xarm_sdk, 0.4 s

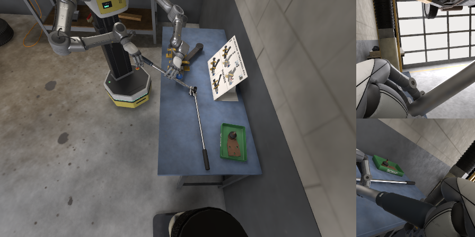R 644 -118 210, 35 3 -94, 94 -4 34, 0, tips 18 47 132, 25 57 136, 5 45 131, -11 47 129. L 763 14 129, -4 -65 -76, -79 49 -38, 2, tips 17 -39 133, 31 -58 135, 6 -57 134, -11 -64 130. Base. Camera 1444 -520 1025, -35 36 -87, 63 77 7
right.set_servo_cartesian([644.4, -118.5, 210.1, 159.9, -2.2, 88.6])
right.set_gripper_position(0)
right.move_thumb(18.2, 46.8, 131.5)
right.move_index(25.2, 57.5, 135.6)
right.move_middle(5.1, 45.5, 131.1)
right.move_ring(-11.3, 47.4, 129.4)
left.set_servo_cartesian([763.3, 14.0, 129.0, -153.4, -32.3, -136.8])
left.set_gripper_position(18)
left.move_thumb(16.8, -39.3, 132.8)
left.move_index(31.0, -58.1, 135.0)
left.move_middle(6.0, -57.3, 134.0)
left.move_ring(-11.4, -63.7, 130.4)
base.move(0.0, 0.0, 0.0)

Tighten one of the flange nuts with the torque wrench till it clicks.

right.set_servo_cartesian([637.4, -123.5, 215.8, 159.3, 9.1, 76.6])
right.set_gripper_position(63)
right.move_thumb(15.8, 34.3, 133.6)
right.move_index(25.7, 66.5, 135.1)
right.move_middle(4.7, 60.4, 133.8)
right.move_ring(-11.3, 61.4, 130.8)
left.set_servo_cartesian([762.8, 16.2, 133.0, -152.9, -32.1, -137.2])
left.set_gripper_position(0)
left.move_thumb(19.2, -67.7, 120.1)
left.move_index(21.3, -38.4, 125.5)
left.move_middle(5.4, -51.2, 130.5)
left.move_ring(-11.4, -58.9, 129.5)
base.move(-0.1, 0.1, 0.0)
